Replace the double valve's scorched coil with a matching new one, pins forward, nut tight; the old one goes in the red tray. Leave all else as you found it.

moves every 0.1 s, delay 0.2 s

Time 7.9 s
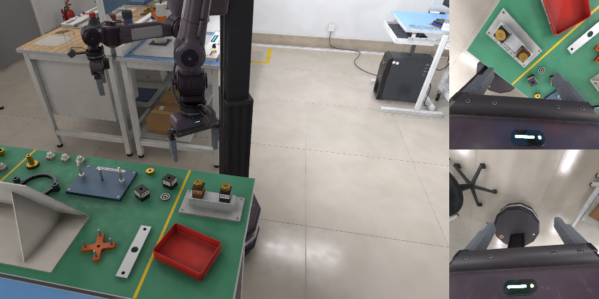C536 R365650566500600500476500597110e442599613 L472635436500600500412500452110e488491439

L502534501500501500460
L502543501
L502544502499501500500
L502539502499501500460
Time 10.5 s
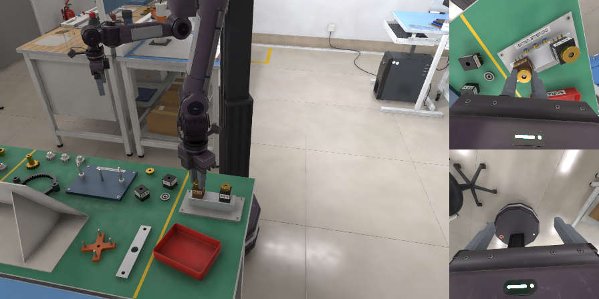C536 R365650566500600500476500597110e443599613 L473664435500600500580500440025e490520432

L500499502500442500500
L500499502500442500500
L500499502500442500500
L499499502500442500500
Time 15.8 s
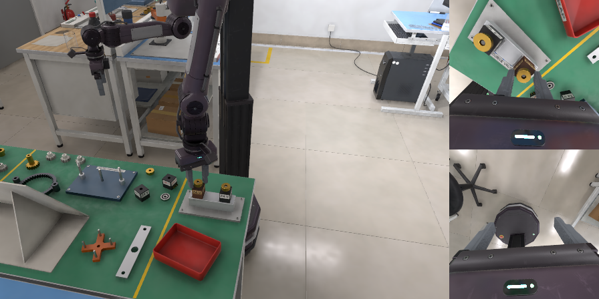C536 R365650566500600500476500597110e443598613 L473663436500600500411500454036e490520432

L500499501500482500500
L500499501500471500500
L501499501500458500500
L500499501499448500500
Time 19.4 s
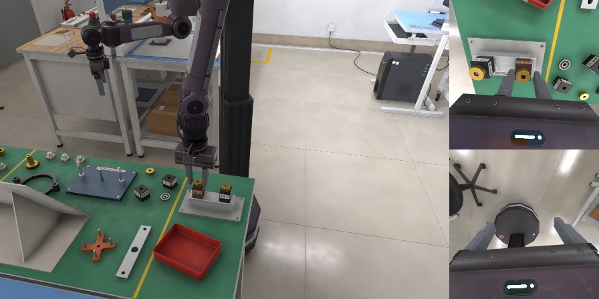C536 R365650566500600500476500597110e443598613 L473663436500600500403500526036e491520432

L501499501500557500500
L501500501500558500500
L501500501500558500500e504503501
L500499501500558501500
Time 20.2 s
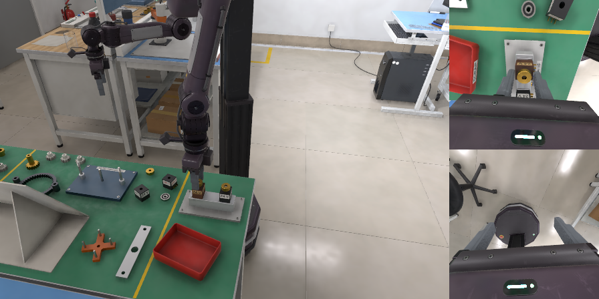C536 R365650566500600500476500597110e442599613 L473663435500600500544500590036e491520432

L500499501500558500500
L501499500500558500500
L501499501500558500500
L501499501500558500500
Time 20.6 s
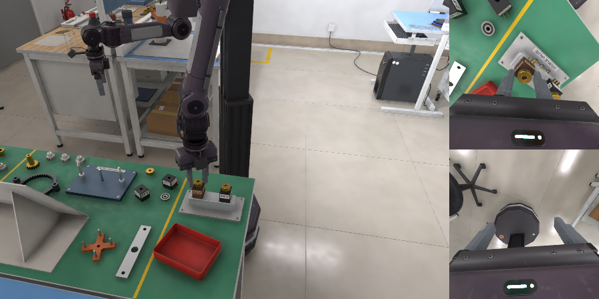C536 R365650566500600500476500597110e442599613 L473663436500600500595500532036e491520432

L500499501500558500500
L501500501500558500500
L501500501500558501500
L501499501500558501500
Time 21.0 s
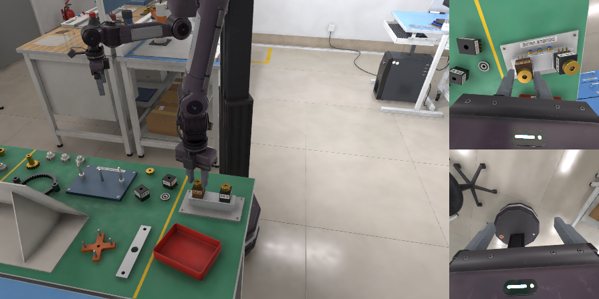C536 R365650566500600500476500597110e442599613 L473663435501600500584500446036e490520432

L500499501500558501500
L501499502500558500500
L501499502500558500500
L500499501500558500500
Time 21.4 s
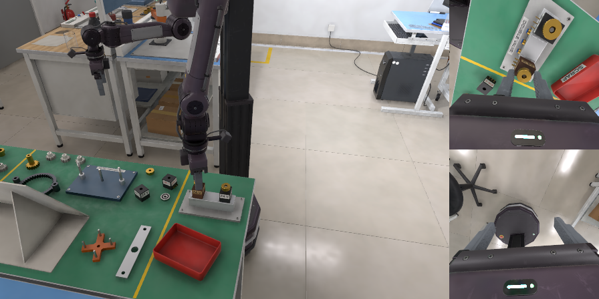C536 R365650566500600500476500597110e442599613 L473663435500600500510500401036e490520432

L500499501500558500500
L501499501500554500500
L501499501500533500500
L500499501500511501500
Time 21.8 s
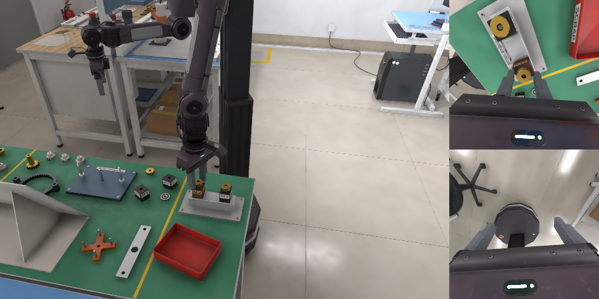C536 R365650566500600500476500597110e442599613 L473663436500600500429500430036e489520432

hold
L501499501500500500500
hold
L501500501500499500465
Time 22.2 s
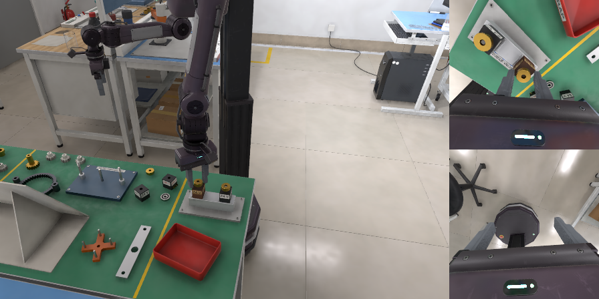C536 R365650566500600500476500597110e442599613 L473663436500600500411500454036e489519432

L501500501500497500500
L501499501500493500500
L501499501500483500500
L501499502500471500500
L500499501499458500500
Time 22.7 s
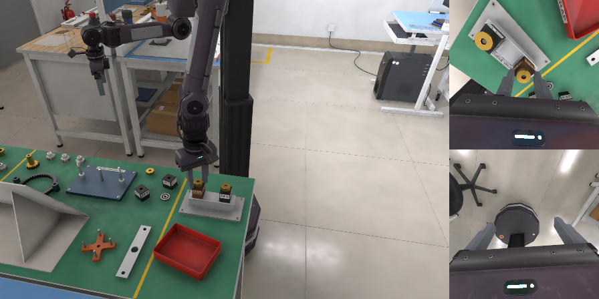C536 R365650566500600500476500597110e442599613 L473663435500600500414500449036e489520432

L500499501499447500500
L500499501500443500500
L500499501500442500500
L500499501499442500500
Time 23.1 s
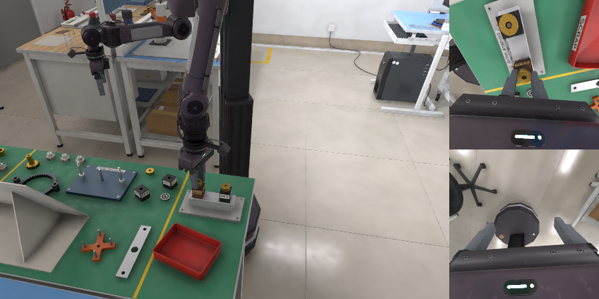C536 R365650566500600500476500597110e442599613 L473663435500600500470500405025e490520432

L500499501499442500500
L500499501500442500500
L500499501499442500500
L500499501499442500500
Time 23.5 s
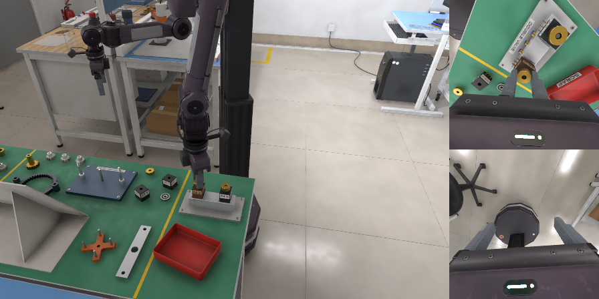C536 R365650566500600500476500597110e442599613 L473663435500600500546500411025e490520432

L500499501500442500500
L500499501500442500500
L500499501500441500500
L500499501500442500500
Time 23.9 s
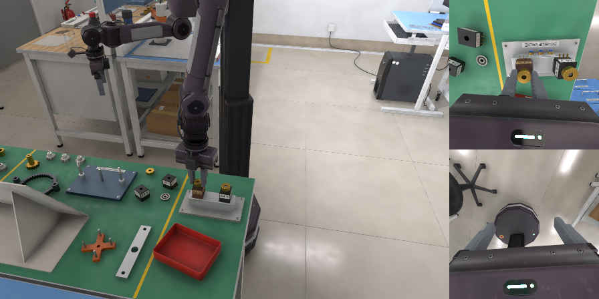C536 R365650566500600500476500597110e442599613 L473663435500600500598500480025e490520432

L500499501500442500500
L500499501500442500500
L500499501500442500500
L500499501500442500500
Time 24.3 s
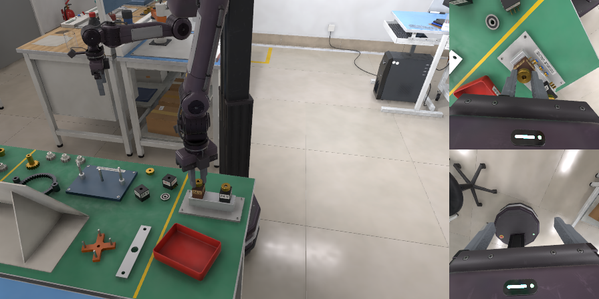C536 R365650566500600500476500597110e442599613 L473663435500600500576500564025e490520432

L500499501500442500500
L500499501500441500500
L500499501500442500500
L500499501500442500500
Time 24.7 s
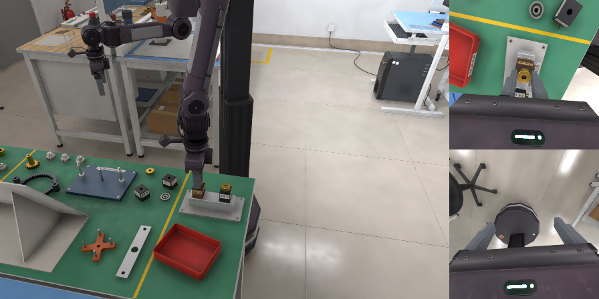C536 R365650566500600500476500597110e442599613 L473663435500600500498500600025e491520432

L500499501500442500500
L500499501500442500500
L500499501500446500500
L500499502500466500500
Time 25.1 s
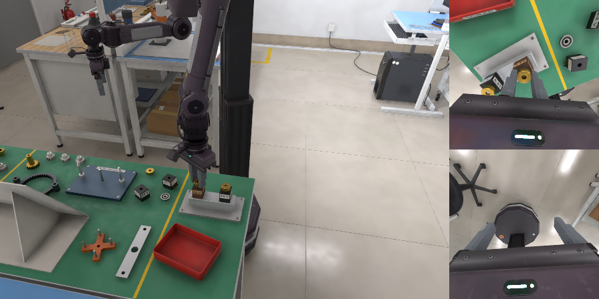C536 R365650566500600500476500597110e442599613 L473663435500600500414500551025e491520432

hold
hold
hold
L500499501500503500510
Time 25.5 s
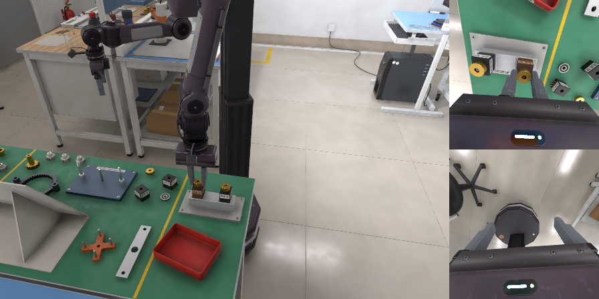C536 R365650566500600500476500597110e442599613 L473663435500600500401500513025e491520432

L500500501500508500500
L500500501500518500500
L500500501500529500500
L500500501500543500500
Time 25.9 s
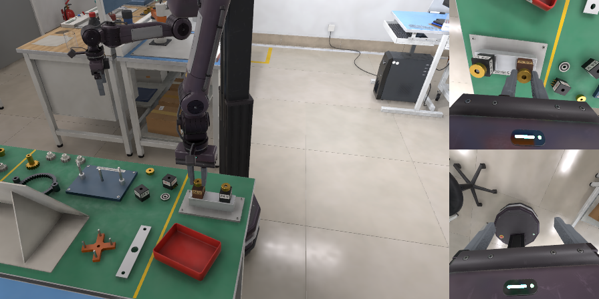C536 R365650566500600500476500597110e442599613 L473663435500600500402500518025e491520432

L502499501500554500500
L502499502500558500500
L502499502500558500500
L501499501500558500500
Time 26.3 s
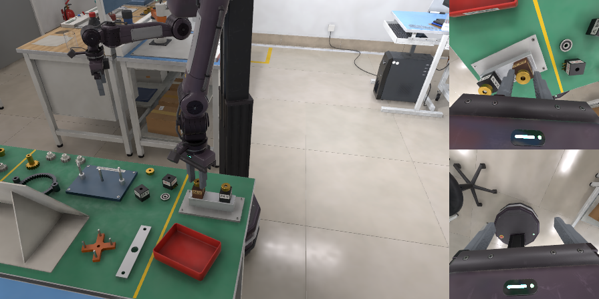C536 R365650566500600500476500597110e442599613 L473663435500600500430500572035e491520432

L501499501500558500500
L500499501500558500500
L501499501500558500500e503501500
L501499501500558500500
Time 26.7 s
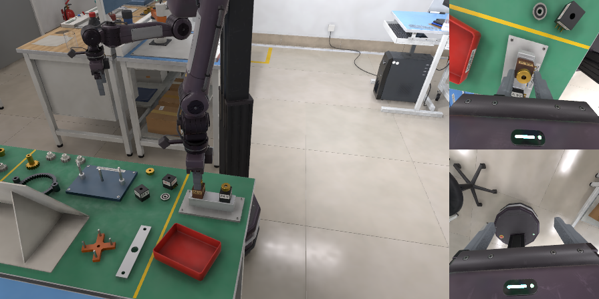C536 R365650566500600500476500597110e442599613 L473663436500600500512500599035e490520432

L500499501500558501500
L502500502499558500500
L500499501499558500500
L501499501500558500500
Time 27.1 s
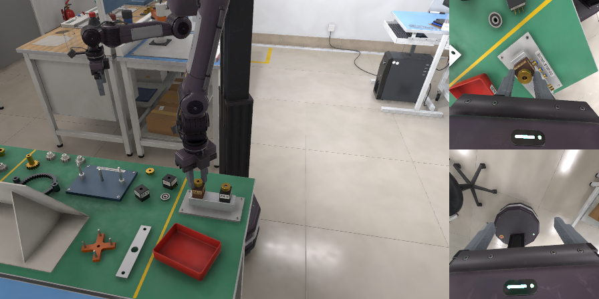C536 R365650566500600500476500597110e443598613 L473663436500600500591500543035e491520432

L501499501500558500500
L501499501500558500500
L501499501500558500500
L501499501500558501500
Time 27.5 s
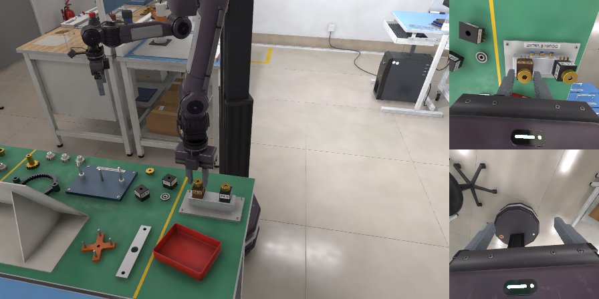C536 R365650566500600500476500597110e443598613 L473663436500600500594500466035e491520432

L501499501500558500500
L500499501500559500500
L500499501500558500500
L500499501500558500500
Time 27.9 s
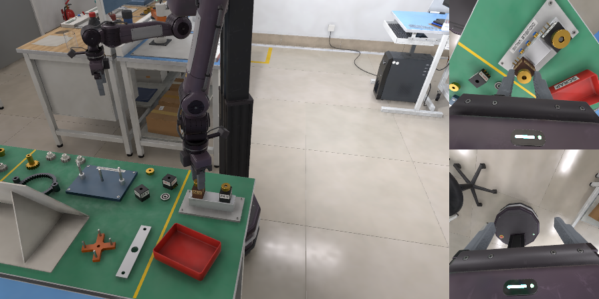C536 R365650566500600500476500597110e443598613 L473663435500600500532500405035e490520432

L501499501500558500500
L501499501500558500500
L500499501500554501500
L501499501500533500500
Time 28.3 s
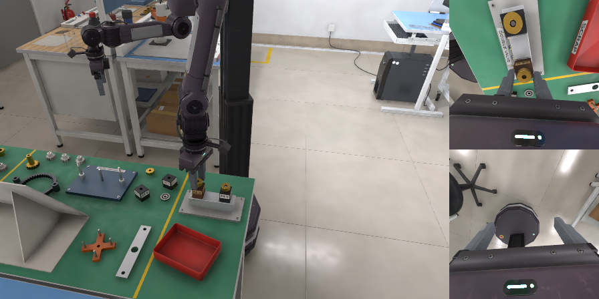C536 R365650566500600500476500597110e443598613 L473663435500600500437500422035e490519432

L501499501500511500500
hold
hold
L501500501500497500465
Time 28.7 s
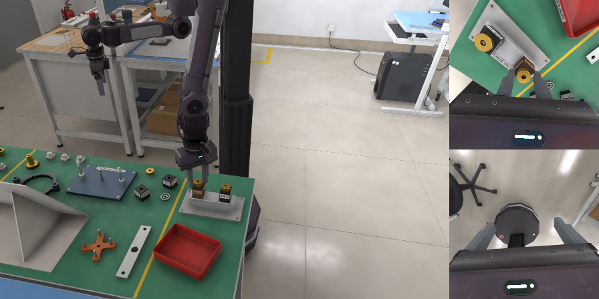C536 R365650566500600500476500597110e443598613 L473663435500600500411500454035e489519432

L501500501500492500500
L501499502500482500500
L501499502500471500500
L500499501500458500500
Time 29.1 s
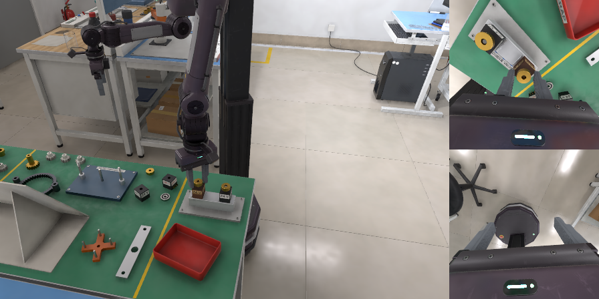C536 R365650566500600500476500597110e443598613 L473663435500600500414500449035e489519432

L500499501500448500500
L500499501500443500500
L501499501500442500500
L501499501500442500500
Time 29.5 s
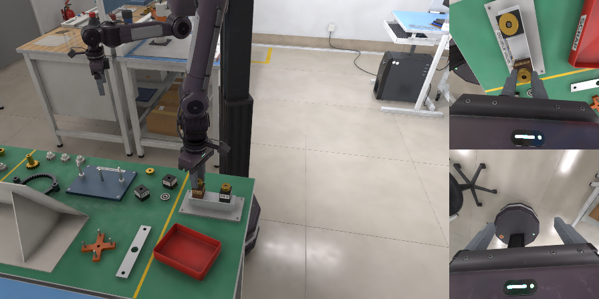C536 R365650566500600500476500597110e443598613 L473663436500600500459500409025e490519432

L501499501500442500500
L501499502500442500500
L501499502500441500500
L500499502500442500500
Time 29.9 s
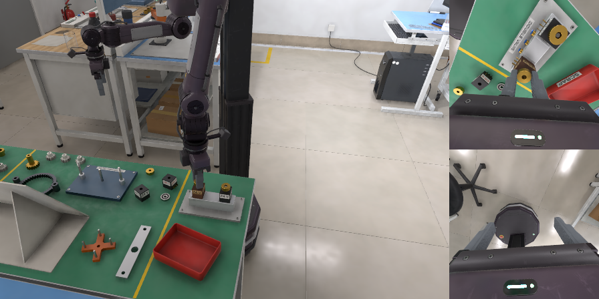C536 R365650566500600500476500597110e443598613 L473663435500600500546500411025e490519432

L500499502500442500500
L500499502500442500500
L500499502500442500500
L500499502500442500500
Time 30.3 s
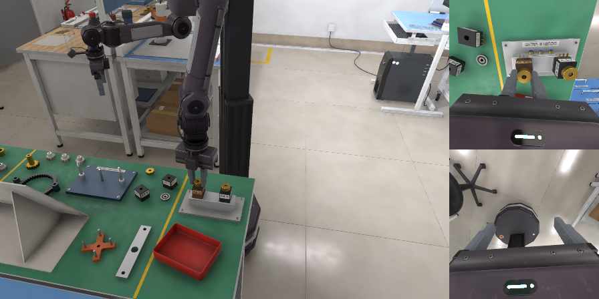C536 R365650566500600500476500597110e443598613 L473663435500600500598500480025e490519432

L500499502500441500500
L500499502500441500500
L500499502500442500500
L500499502500442500500
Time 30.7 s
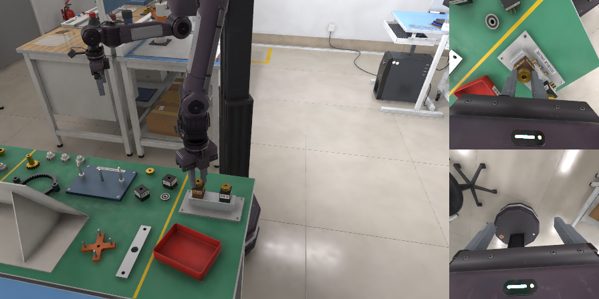C536 R365650566500600500476500597110e443598613 L473663435500600500576500564025e490519432

L500499502500442500500
L499499502500442500500
L499499501500442500500
L499499501500442500500
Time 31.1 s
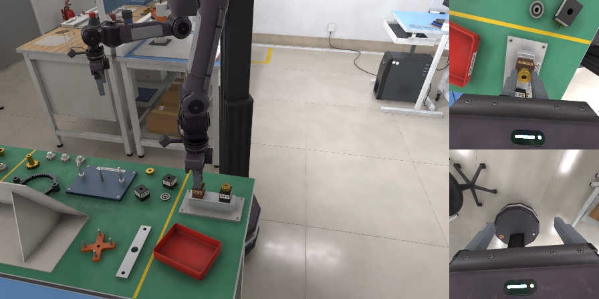C536 R365650566500600500476500597110e443598613 L473663435500600500497500600025e491519432

L500499501500442501500
L500499501500442501500
L500499501500446500500e504501501
L500499501500466500500
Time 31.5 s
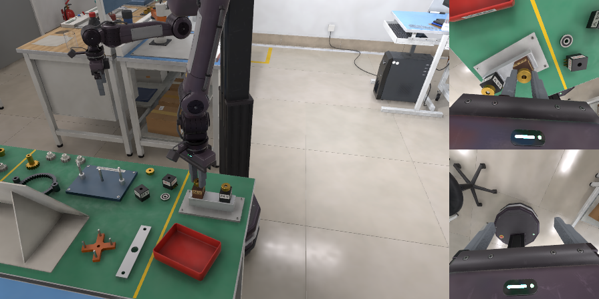C536 R365650566500600500476500597110e443598613 L473663436500600500414500551025e491519432

hold
hold
hold
L500499501500503500510
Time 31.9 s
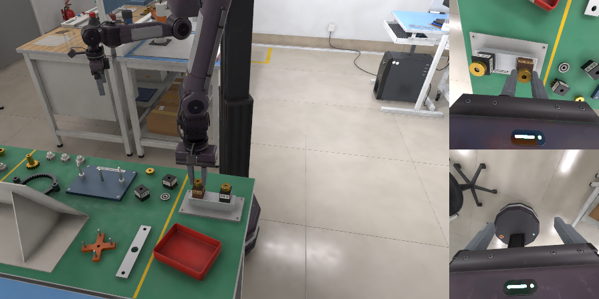C536 R365650566500600500476500597110e442599613 L473663436500600500401500513025e492520432

L500499501500507500500
L500499501500517500500
L501499501500529500500
L501499501500541500500
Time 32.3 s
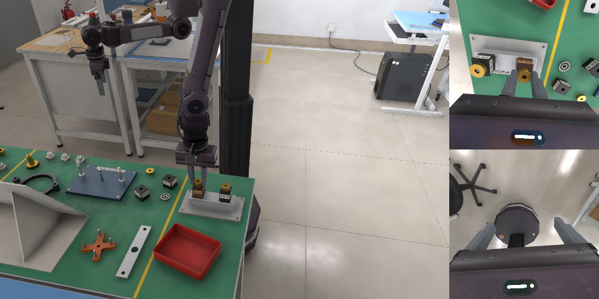C536 R365650566500600500476500597110e442599613 L473663436500600500402500521035e492520432

L501499501500550500500
L502499501500553500500
L501499501500554500500
L501499501500554500500
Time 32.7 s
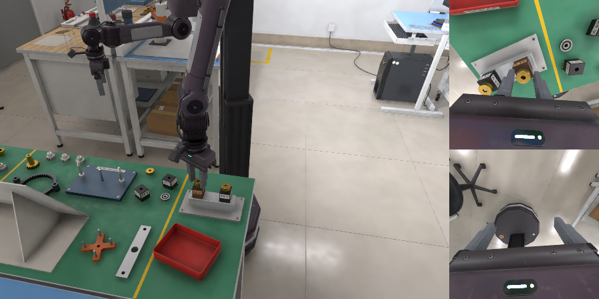C536 R365650566500600500476500597110e442599613 L473663436500600500429500570035e491520432

L501500501500554500500
L501500501500554501500
L500499501500554501500
L501499501499554500500
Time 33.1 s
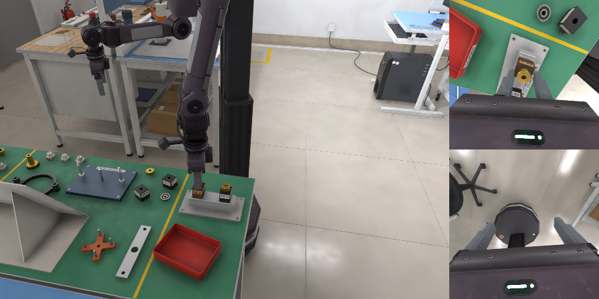C536 R365650566500600500476500597110e442599613 L473663436500600500504500600035e491520432

L501499502499554500500
L500499502500554500500
L501499501500554500500
L500499500500554500500
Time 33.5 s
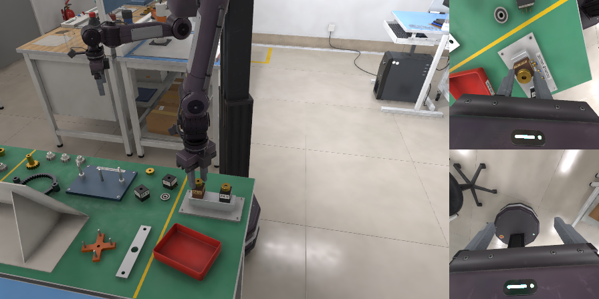C536 R365650566500600500476500597110e442599613 L473663436500600500576500564035e491519432

L501499501500554500500
L501499501500554500500
L501499501500554500500
L501499501500554500500
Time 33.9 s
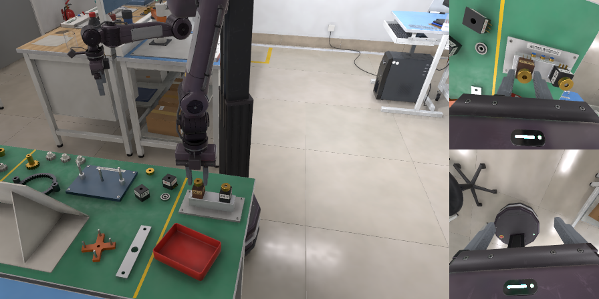C536 R365650566500600500476500597110e442599613 L473663436500600500599500487035e490519432

L500499501500554501500
L501500501500554501500
L501500501500554500500
L501499502500554500500
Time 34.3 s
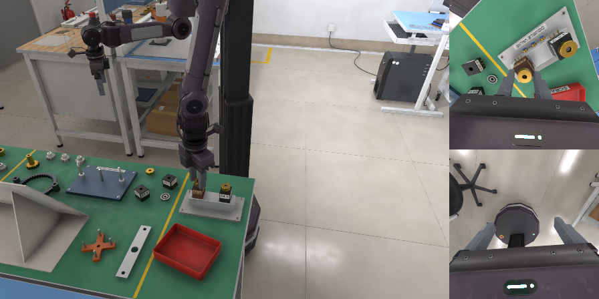C536 R365650566500600500476500597110e442599613 L473663436500600500557500418035e490519432

L500499502500554500500
L500499501500553500500
L501499501500550500500
L501499501500531501500
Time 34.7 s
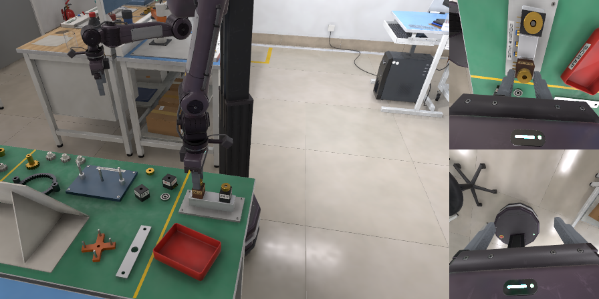C536 R365650566500600500476500597110e442599613 L473663436500600500467500406035e489519432

L501499501500510500500
hold
hold
L500499501500497501465
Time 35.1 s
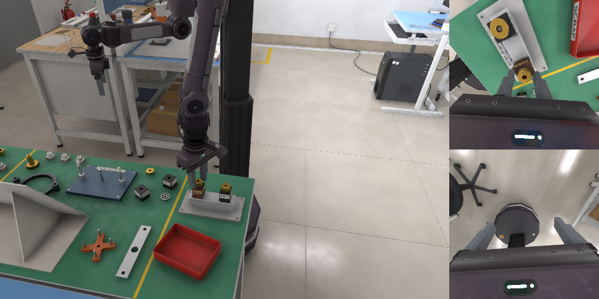C536 R365650566500600500476500597110e442599613 L473663436500600500434500425035e489519432

L500499501500492501500
L501499501500483500500
L501499501500472500500
L501499501500459500500
